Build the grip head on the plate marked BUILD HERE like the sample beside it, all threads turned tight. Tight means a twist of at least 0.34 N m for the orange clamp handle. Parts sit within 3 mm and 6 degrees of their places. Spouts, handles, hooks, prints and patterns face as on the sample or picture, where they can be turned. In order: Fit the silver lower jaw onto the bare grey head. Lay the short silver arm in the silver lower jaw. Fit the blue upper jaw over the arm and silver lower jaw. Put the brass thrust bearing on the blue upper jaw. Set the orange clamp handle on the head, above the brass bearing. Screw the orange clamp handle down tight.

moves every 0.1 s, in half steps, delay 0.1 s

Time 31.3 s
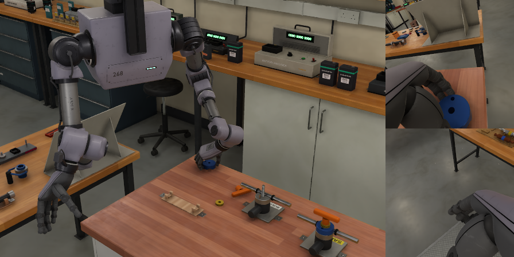C527 R406708520535573441411545504096t515488623i526605624m505606625r484606622l460602603e396708613 L513775711505596529598500482051t514485624i524419625m505418625r487424622l466424609e502687748

hold
hold
L500492500
L501484498
L506474492498496499500
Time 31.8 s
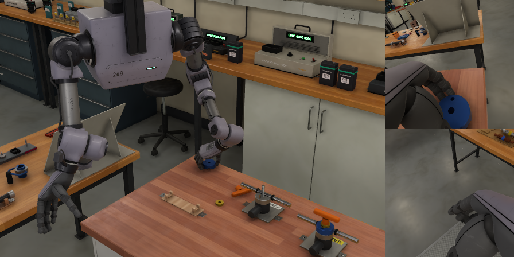C527 R406708520535573441411545504096t515488623i526605624m505606625r484606622l460602603e396708613 L513774711505596529598500482051t514485624i524419625m505419625r487426622l466425609e502687748

L512464481498490499500
L524456461496478500500
L535454439493468501500
L548454419491458500500
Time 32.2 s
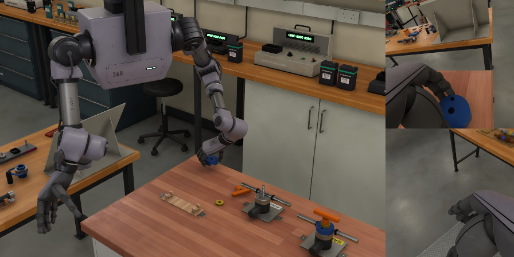C527 R406708520535573441411545504096t515488623i526605624m505606625r484606622l460602603e396708613 L516766705502596527600499494051t514485624i524420625m505419625r487426622l466425609e512681751

L553456404489448499500
L559458396487444498500
L559458396486444497500
L557460396487444495500
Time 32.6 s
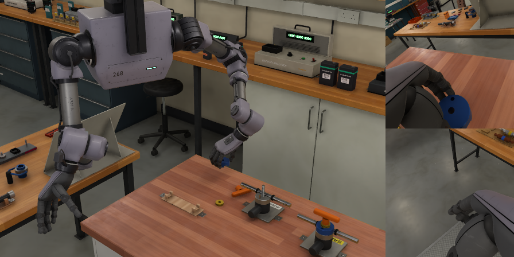C527 R406708520535573441411545504096t515488623i526605624m505606625r484606622l460602603e396708613 L528757685495598519595499530051t514485624i524420625m505419625r487426622l466425609e540668747

L558458395488444494500
L558460395488444492500
L559460393491444491500
L556462394491444491500
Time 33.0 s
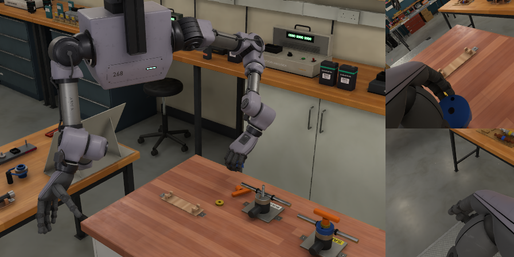C527 R406708520535573441411545504096t515488623i526605624m505606625r484606622l460602603e396708613 L540749663495599510576498565051t514485624i524420625m505419625r487426622l466425609e556654739

L554464393489446490500
L552476401492452489500t504479497
L549490408494456490500
L540502421495464493500
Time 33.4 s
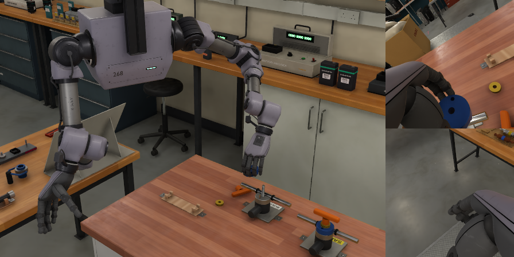C527 R406708520535573441411545504096t515488623i526605624m505606625r484606622l460602603e396708613 L551742642498600504547497588051t515485624i524420625m505419625r487426622l466425609e553664736

L532508436496472494500
L524510456498480495500t501478496i499512499m500508499
L514508471500488496500
L509504487
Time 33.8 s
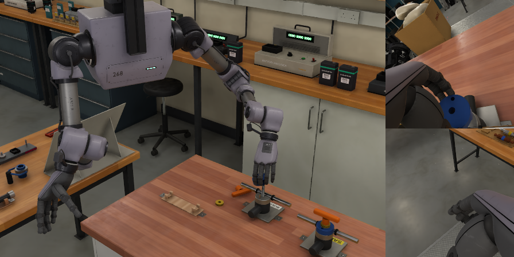C527 R406708520535573441411545504096t515488623i526605624m505606625r484606622l460602603e396708613 L557744630501600502529497596051t516485624i524419625m505419625r487426622l466425609e541685728

L503500495499498497500
hold
hold
L500506500
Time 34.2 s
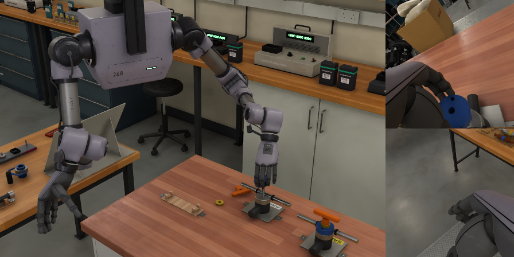C527 R406708520535573441411545504096t515488623i526605624m505606625r484606622l460602603e396708613 L558744629502600502528497596051t515485624i524419625m505419626r487426622l466425609e538688726

L502514501498502499500
L504514500
L505508498501500503500
L508504497503500513500
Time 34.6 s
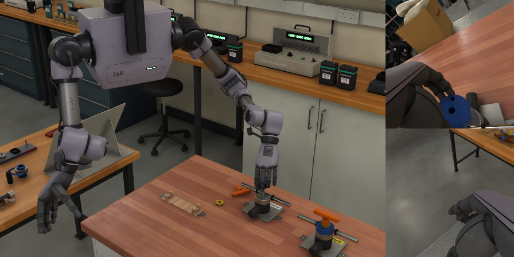C527 R406708520535573441411545504096t515488623i526605624m505606625r484606622l460602603e396708613 L559747629503600502529498596051t515485624i524419625m505419626r487426622l466425609e537689726

L510502498504500522500
L513502497506500532500
L510504498507500535500
L507510499506500528500
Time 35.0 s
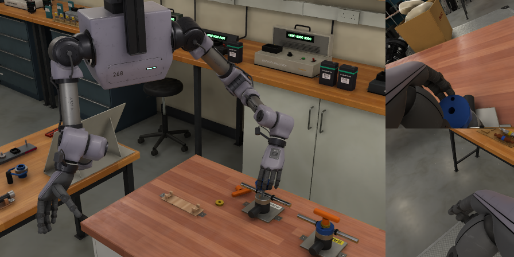C527 R406708520535573441411545504096t515488623i526605624m505606625r484606622l460602603e396708613 L560748628484599505529500596051t515485624i524419625m505419626r487426622l466425609e542688722

L505518498504500518500
L501528498504500511500
L501532498
L500532500
